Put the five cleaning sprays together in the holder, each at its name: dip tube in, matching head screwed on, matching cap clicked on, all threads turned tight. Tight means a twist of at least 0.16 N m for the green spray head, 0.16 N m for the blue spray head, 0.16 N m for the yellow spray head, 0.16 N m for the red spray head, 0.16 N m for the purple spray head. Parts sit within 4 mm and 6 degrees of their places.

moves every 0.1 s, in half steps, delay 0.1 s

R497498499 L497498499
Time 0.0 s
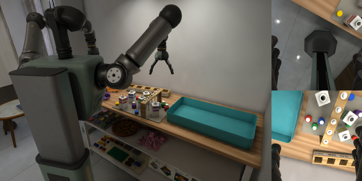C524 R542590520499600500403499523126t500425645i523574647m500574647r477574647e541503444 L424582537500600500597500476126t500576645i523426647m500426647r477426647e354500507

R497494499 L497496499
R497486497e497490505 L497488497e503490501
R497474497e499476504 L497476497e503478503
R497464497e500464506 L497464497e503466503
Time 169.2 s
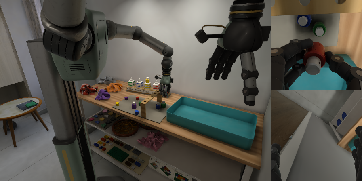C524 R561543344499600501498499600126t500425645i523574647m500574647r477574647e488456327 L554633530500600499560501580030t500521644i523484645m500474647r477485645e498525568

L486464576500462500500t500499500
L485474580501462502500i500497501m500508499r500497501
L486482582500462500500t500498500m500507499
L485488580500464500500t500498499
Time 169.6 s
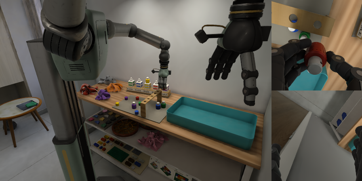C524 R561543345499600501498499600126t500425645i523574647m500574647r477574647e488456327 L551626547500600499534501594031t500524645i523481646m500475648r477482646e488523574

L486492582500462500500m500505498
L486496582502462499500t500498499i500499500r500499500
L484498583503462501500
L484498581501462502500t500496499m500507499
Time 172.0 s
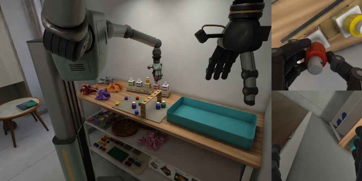C524 R561543345499600501498499600126t500425645i523574647m500574647r477574647e488456327 L544632598500600499456501590031t500524645i523481646m500475647r477481646e482526576

L499516496t500492498i500502500m500509498r500502500
L497512499t500488497i500504499m500511497r500504499
L497508499500514500500t500488496
L497502499499542498500t500490497m500510497
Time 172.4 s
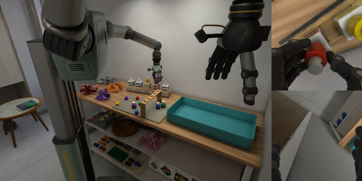C524 R561543345499600501498499600126t500425645i523574647m500574647r477574647e488456327 L544635598500600499456501590031t500523645i523482646m500475647r477482646e482527576

L499498496499572498500t500494498i500499500m500509498r500499500
L497498499500594500500t500496499i500498501m500509498e513490496
L499500498500604500500t500497500i500497501m500508499r500497501
L501498497500606500500t500497500
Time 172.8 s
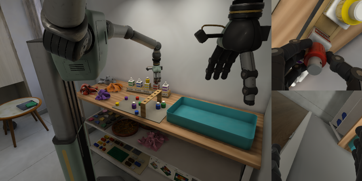C524 R561543345499600501498499600126t500425645i523574647m500574647r477574647e488456327 L544636598500600499503501600031t500523645i523483645m500474647r477484645e483526576

L499498496500610500500
L499500496500610500500t500497499m500507498
L497500497500610500500i500499500m500506498r500499500
L499498496500608500500t500497499i500498500
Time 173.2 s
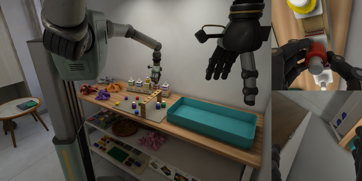C524 R561543345499600501498499600126t500425645i523574647m500574647r477574647e488456327 L544636598500600499580501560031t500524645i523481646m500475647r477482646e485524575

L499498498499610498500t500498499m500505499r500499500
L499498498499608498500t500496499i500500501m500507499
L497498499500600500500t500493498i500502500m500508498r500501500e505500496
L497498499500584500500t500491497i500503499m500509498r500503499
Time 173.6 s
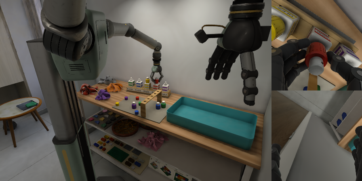C524 R561543345499600501498499600126t500425645i523574647m500574647r477574647e488456327 L544636598500600499599500484031t500524645i523480646m500475647r477481646e485522575

L497500499500558500500t500495499i500501499m500505499r500501500
L497498499499526498500t500501500i500498500m500501500r500499500
Lm500499500
L497498499500500500500t500502500i500497501r500497500
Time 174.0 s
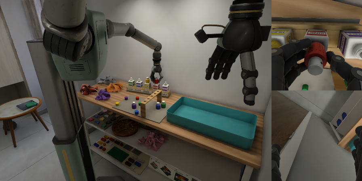C524 R561543345499600501498499600126t500425645i523574647m500574647r477574647e488456327 L544636598500600499587499451032t500524645i523481646m500474647r477482646e485522575

Lt500502500i500497500m500499500
Lt500502500i500497500m500499500r500497500
Lt500505500i500494500m500495499r500494500
Lt500505500i500493501r500492501
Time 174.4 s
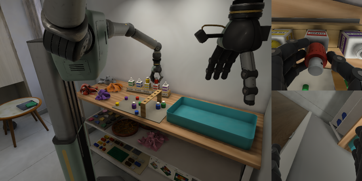C524 R561543345499600501498499600126t500425645i523574647m500574647r477574647e488456327 L544636598500600499587500451036t500526645i523478646m500473647r477479646e486522575

hold
Lm500499500
Li500498500m500501500r500498500
hold
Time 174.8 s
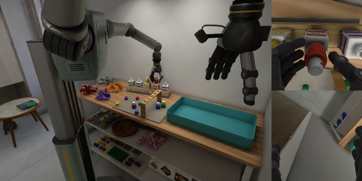C524 R561543345499600501498499600126t500425645i523574647m500574647r477574647e488456327 L544636598500600499587499451043t500531645i523471647m500470647r477471647e486522575

hold
Lm500501500
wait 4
L499496496
hold
hold
hold
L497494499500474500500
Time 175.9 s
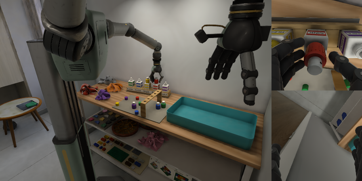C524 R561543345499600501498499600126t500425645i523574647m500574647r477574647e488456327 L544636597500600499587500451043t500531645i523471647m500470647r477471647e486522575

L496494499500444500500
L496496499502420499500
L496498499502404499500
L499498498500398500500
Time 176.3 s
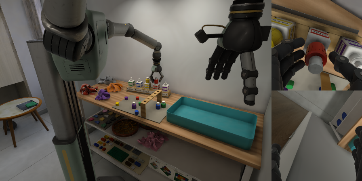C524 R561543345499600501498499600126t500425645i523574647m500574647r477574647e488456327 L544635598500600499600500495043t500531645i523471647m500471647r477471647e484524576

L497498499500398500500
L497496497500396500500
L497496497500398500500
L497498499500398500500
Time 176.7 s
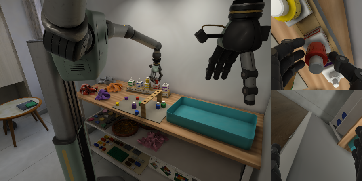C524 R561543345499600501498499600126t500425645i523574647m500574647r477574647e488456327 L544635598500600499576501565043t500531645i523471647m500471647r477471647e483526576

L497498499500396500500
L497498499501396502500e506504494
L497498499501398502500
L499496498500396500500
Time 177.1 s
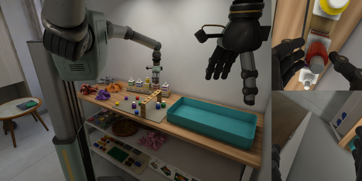C524 R561543345499600501498499600126t500425645i523574647m500574647r477574647e488456327 L544635598500600499509501600043t500531645i523471647m500471647r477471647e483527576

L495498497502398499500
L495498497502398499500
L497498497500396500500
L497496499500398500500
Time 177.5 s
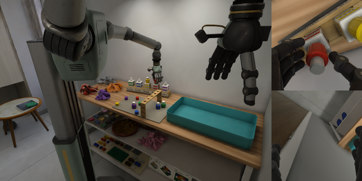C524 R561543345499600501498499600126t500425645i523574647m500574647r477574647e488456327 L544635598500600499437501578043t500531645i523471647m500471647r477471647e481530576

L499496496500396500500
L499498496500398500500
L497498497500396500500e508506498
L497498497500398500500
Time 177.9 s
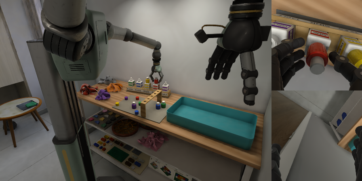C524 R561543345499600501498499600126t500425645i523574647m500574647r477574647e488456327 L544635598500600499401500512043t500531645i523471647m500471647r477471647e481531576

L497496499500398500500
L496498499501398502500
L497498499503398501500t500498500i500502500m500502500r500502500
L499498496502412499500t500494500i500505500m500505500r500505500
